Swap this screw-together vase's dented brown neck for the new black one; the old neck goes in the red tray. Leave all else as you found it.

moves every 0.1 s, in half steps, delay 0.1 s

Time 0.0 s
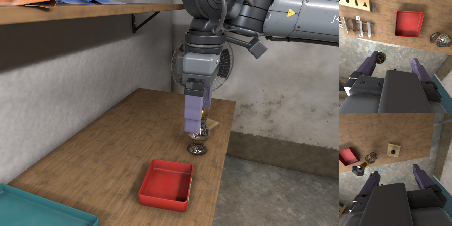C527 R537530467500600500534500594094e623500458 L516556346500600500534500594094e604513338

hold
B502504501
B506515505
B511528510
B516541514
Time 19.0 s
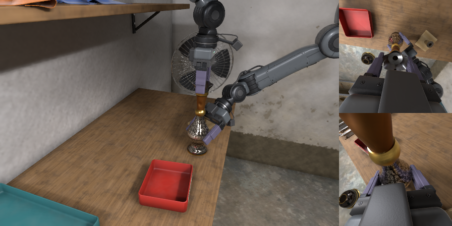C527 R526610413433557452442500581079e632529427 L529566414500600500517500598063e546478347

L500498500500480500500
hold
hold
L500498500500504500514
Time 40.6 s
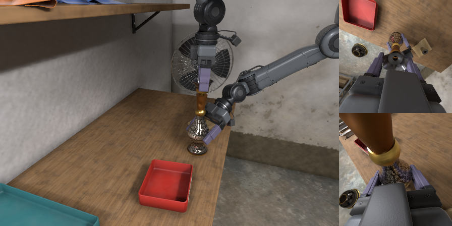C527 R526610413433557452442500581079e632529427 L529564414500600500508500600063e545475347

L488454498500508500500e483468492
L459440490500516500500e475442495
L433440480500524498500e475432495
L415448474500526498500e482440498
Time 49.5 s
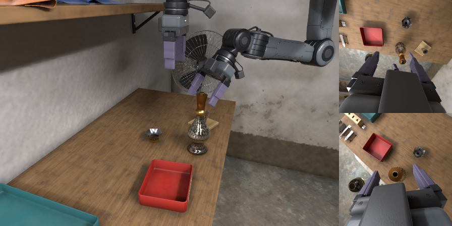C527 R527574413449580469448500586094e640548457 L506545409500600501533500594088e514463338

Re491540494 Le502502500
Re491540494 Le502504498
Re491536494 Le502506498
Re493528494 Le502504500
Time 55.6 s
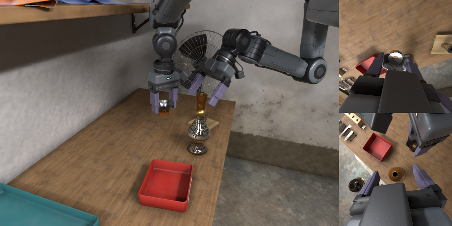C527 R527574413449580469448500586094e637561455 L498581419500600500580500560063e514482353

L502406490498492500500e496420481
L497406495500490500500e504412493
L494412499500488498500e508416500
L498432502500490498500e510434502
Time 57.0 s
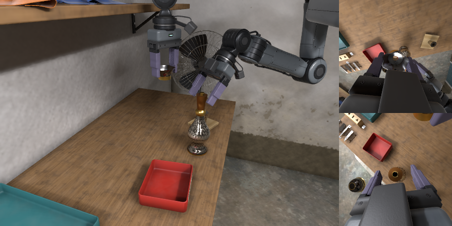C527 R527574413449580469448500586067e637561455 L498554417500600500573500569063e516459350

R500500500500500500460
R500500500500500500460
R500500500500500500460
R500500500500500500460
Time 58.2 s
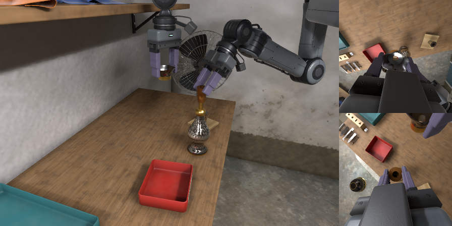C527 R527564414449580469449500586036e632561452 L498555417500600500573500569063e516459350

R490462461500504500500
R485512429500508500500
R484546423500506500500
R484560423500504500500
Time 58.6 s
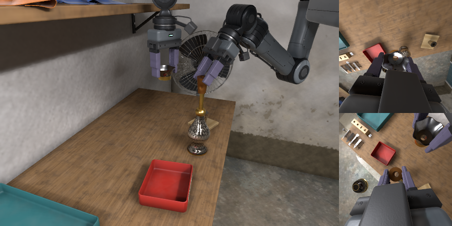C527 R525560403448580472452499588036e616561464 L498554417500600500573500569063e516459350

R484566425498504500500
R480568430
R478568432498502500500
R476570433500504500500
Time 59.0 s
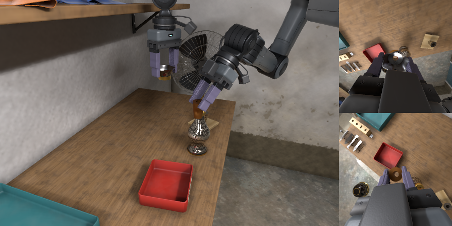C527 R520574387447581473454500589036e603558468 L498555417500600500573500569063e516459351

R471572436500504500500
R466572441
R460570448498502500500
R458566458498504500500
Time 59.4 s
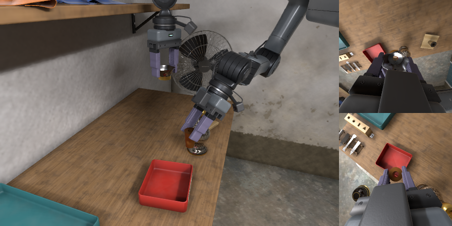C527 R513590374447581475456500590036e594555460 L498555417500600500573500569063e516459351

R463552471
R473534482500502502500
R485516493 L500500500
hold
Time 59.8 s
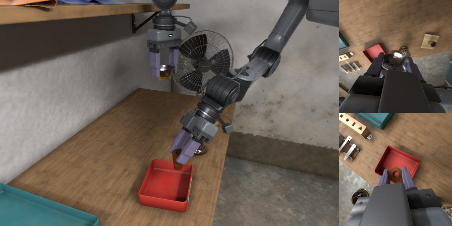C527 R506600369446580476458499591036e591553454 L498555417500600500573500569063e516459350

R500502500
hold
R500504500
R502522500
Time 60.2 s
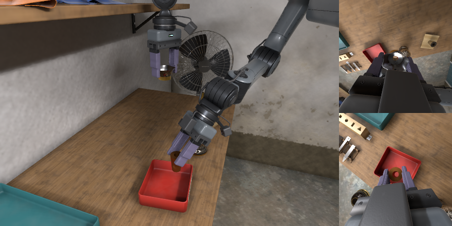C527 R506600369446580475458500591036e591553453 L498555417500600500573500569063e516459350

R502542500
R502554500e494496501
R502556500e490494500
R502544502e494496499
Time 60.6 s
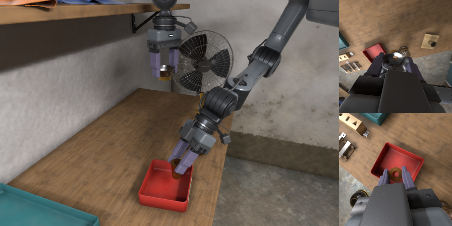C527 R506610369445580476458499591036e590552453 L498555417500600500573500569063e516459350

R502528500e494498499
R500512500e496498501
hold
hold
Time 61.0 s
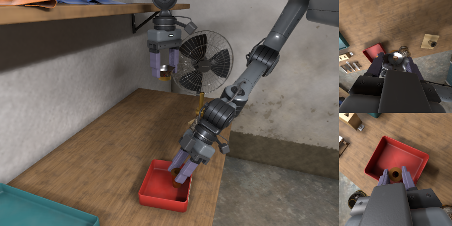C527 R506615369446580475458500591036e589552453 L498555417500600500573500569063e516459350

hold
R500502502500500498537
hold
hold
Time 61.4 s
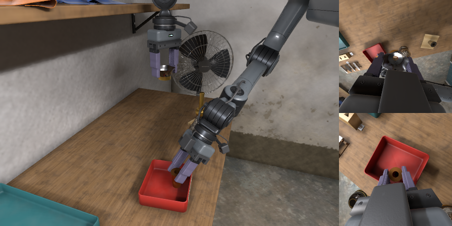C527 R506615369446580475458500591036e589552453 L498555417500600500573500569063e516459350

hold
hold
hold
hold
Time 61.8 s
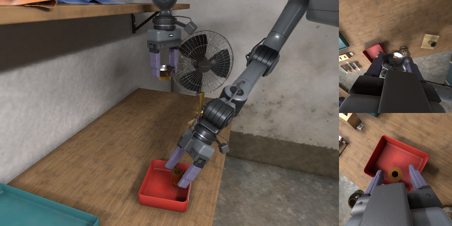C527 R506616369446581475458500591073e589552453 L498555417500600500573500569063e516459350

hold
R504488501
R511468505
R517444516
R520422531500502500500
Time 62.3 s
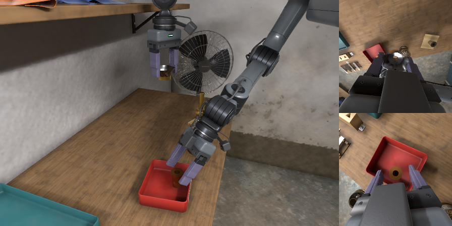C527 R508611370446581475458500591073e591553457 L498555417500600500573500569063e516459350

R516414547500504500500
R509416561500506500500
R505418571500506500500
R506420575500506500500
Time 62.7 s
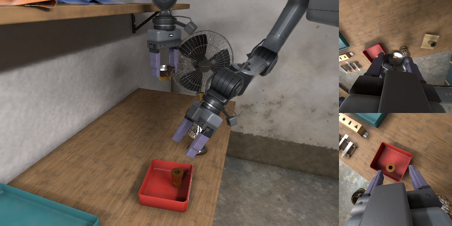C527 R511592381445580477461500592073e596555468 L498555417500600500573500569063e516459350

R512426576500508500500
R513430581500508500500
R516434585500508500500
R520440588502510500500
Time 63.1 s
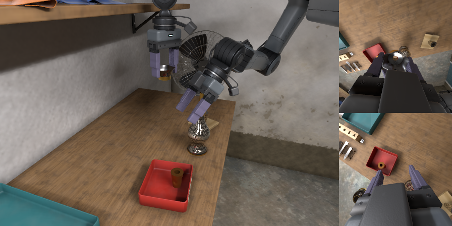C527 R514575398444580479466501594073e605558474 L498555417500600500573500569063e516459350

R525448591502510500500
R528456596500510500500
R534472598500510500500
R539486601500510498500
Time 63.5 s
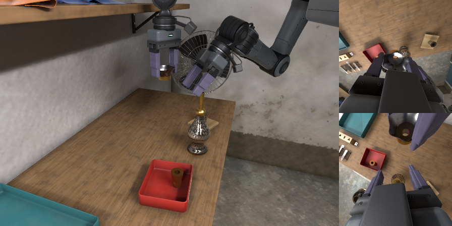C527 R521564419442580483473500596073e620560477 L498555417500600500573500569063e516459350

R542504599500512498500
R545524594500512500500
R546542590502512500500
R546558582502512500500
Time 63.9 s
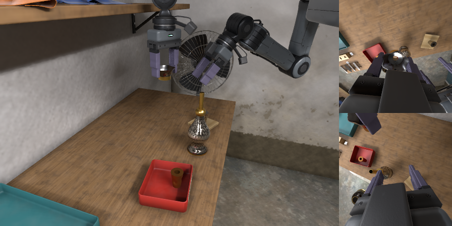C527 R531567440442580488481501598073e643559476 L498555417500600500573500569063e516459350

R541568573500510500500
R542580560500510500500e591472487
R540588550500510500500e569470530
R534590550502508500500e554472534
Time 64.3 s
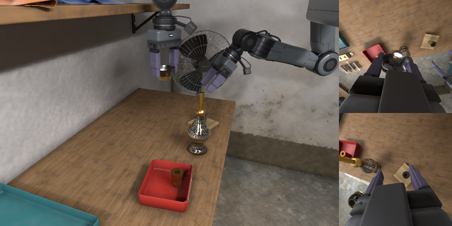C527 R541583454441581493488500599073e663553474 L498555417500600500573500569063e516459350

R529580535500506500500
R522560521500504500500
R512536513
R505516507500502500500
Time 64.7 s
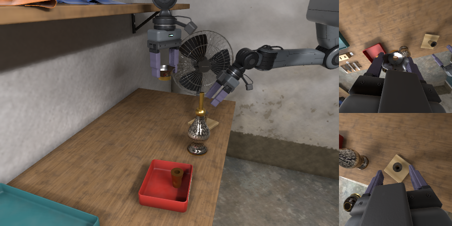C527 R547598461441581495492500600073e669550477 L498555417500600500573500569063e516459350

hold
hold
hold
R488516497
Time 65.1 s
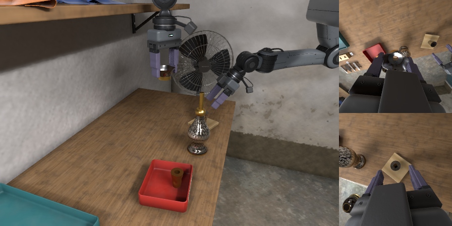C527 R547600462441580496493500600073e669550476 L498555417500600500573500569063e516459350

R480532496
R472542496
R472548498
R474544498
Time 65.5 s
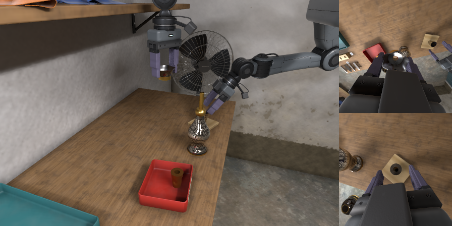C527 R541609461441580496493500600073e663553475 L498555417500600500573500569063e516459350

R480534498
R488520497
hold
hold
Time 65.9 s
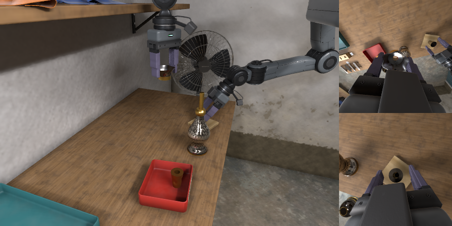C527 R539614461441580496493500600073e660554475 L498555417500600500573500569063e516459350

hold
R500500500500500500460
R500500500500500500460
R500500500500500500460
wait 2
R500500500500500500460
R500500500500500500460
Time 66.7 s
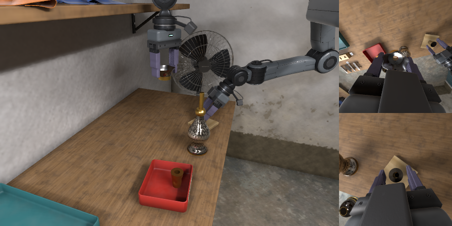C527 R539613461441580496493500600044e660554475 L498555417500600500573500569063e516459350

R500500500500500500463
hold
hold
hold
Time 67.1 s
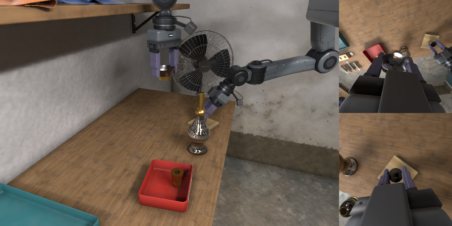C527 R539613461441580496493500600035e660554475 L498555417500600500573500569063e516459350

hold
R500496500
R500488500
R500474500
R500462500
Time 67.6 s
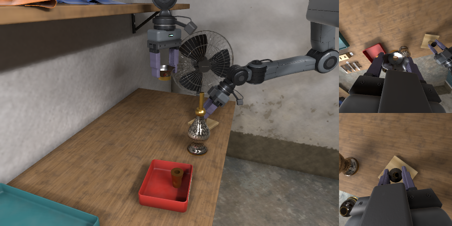C527 R539612461441581496493500600035e660554475 L498555417500600500573500569063e516459350

R497448493502496500500
R492438480502488500500
R487430466500484500500
R486424454498484502500
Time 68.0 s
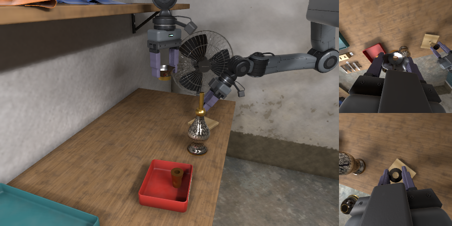C527 R538600458441581493487499599035e659555475 L498555417500600500573500569063e516459350

R485422446500486500500
R484422441500488500500
R483424439500486500500
R485426437500486500500
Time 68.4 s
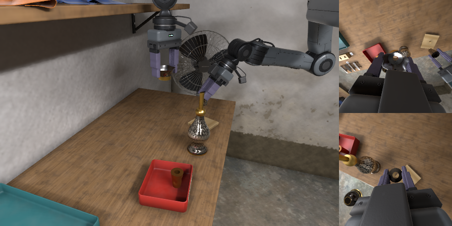C527 R534582446442580487477499597035e651558469 L498555417500600500573500569063e516459350

R485428435500488500500
R484430433498488500500
R482434431498486500500
R484436425500484500500
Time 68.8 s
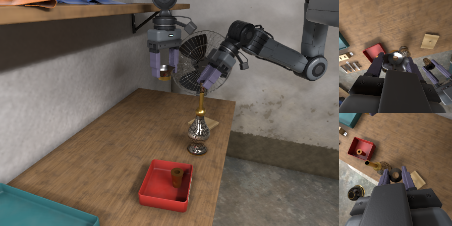C527 R531567431444581480467500594035e639561460 L498555417500600500573500569063e516459350

R485444429500482500500
R486458433500480500500
R490480444498482502500
R493502468500486502500
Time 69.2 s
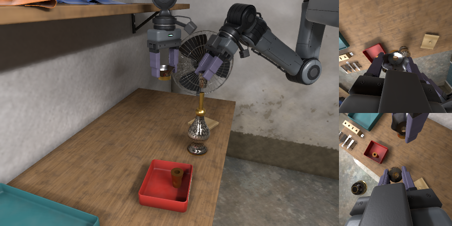C527 R527556416447581473454500589035e629560450 L498555417500600500573500569063e516459350

R500512484500490500500
hold
hold
hold
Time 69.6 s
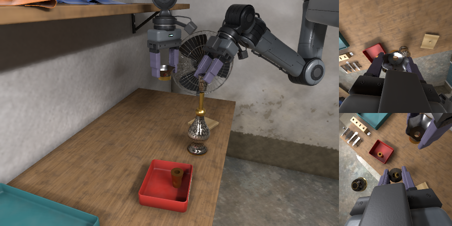C527 R527557413449580470449500586035e629560447 L498555417500600500573500569063e516459350

hold
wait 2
R500504502
R500508502
R500510500
